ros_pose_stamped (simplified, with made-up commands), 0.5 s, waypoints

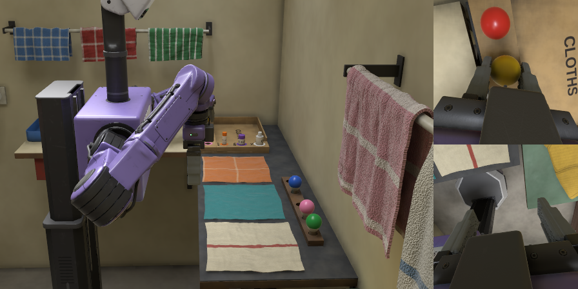R 269 -288 272, 0 0 -100, 0 -100 0, 94. L 315 784 78, 15 40 -90, 94 -34 0, 43. Base. Camera 283 -1377 735, 3 94 -34, 100 -3 1
right_pose: {position: {x: 0.2693, y: -0.2883, z: 0.2719}, orientation: {x: -1.000, y: 0.000, z: 0.000, w: 0.000}}
right_gripper: {position: 0.0940}
left_pose: {position: {x: 0.3146, y: 0.7836, z: 0.0778}, orientation: {x: -0.799, y: -0.560, z: -0.179, w: 0.125}}
left_gripper: {position: 0.0434}
base: {forward: 0.0000, left: 0.0000, turn_left: 0.000}

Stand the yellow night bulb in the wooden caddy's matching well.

left_pose: {position: {x: 0.3145, y: 0.7827, z: 0.0685}, orientation: {x: -0.799, y: -0.560, z: -0.179, w: 0.125}}
left_gripper: {position: 0.0405}
